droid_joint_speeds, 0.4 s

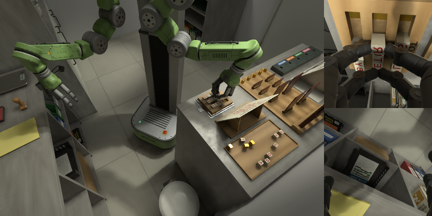R joints 7 -6 58 65 109 161 11, 503 -251 119, 0 0 -100, 0 100 0, 126, tips 18 -74 147, 18 74 147, -18 74 147, -18 -74 147. L joints 95 -49 83 69 87 -162 -140, 119 436 71, 25 -25 -94, 55 83 -7, 13, tips 18 14 146, 18 -15 147, -18 -6 143, -18 7 144. Torso joints 719. Base. Camera 750 458 736, -52 -30 -80, -45 89 -4

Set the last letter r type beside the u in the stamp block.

[0.00, 0.00, -0.01, 0.00, 0.00, 0.00, 0.00, 0.00, 0.000, 0.000, 0.000, 0.000, 0.000, 0.000, 0.000, 0.000, 0.000, 0.000, 0.000, 0.000, 0.04, 0.00, -0.11, 0.10, -0.13, 0.18, -0.21, 1.00, 0.000, 0.009, 0.005, 0.000, -0.013, 0.007, 0.000, -0.013, 0.007, 0.000, 0.013, 0.007, 0.001, 0.000, 0.000, 0.000]
